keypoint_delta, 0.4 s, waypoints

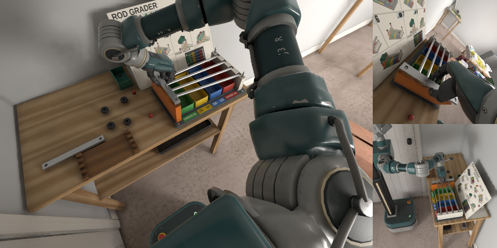R -86 427 440, 3 100 0, 84 -2 54, 18, tips 15 30 124, 23 63 125, 6 63 125, -10 43 56, -22 42 51. Base. Head -32 59. Camera 563, 0 86 52, 100 0 0

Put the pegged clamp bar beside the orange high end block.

R500504500513500508488501492t501510498i500495499m501495498r500500500l500500500 B500500500
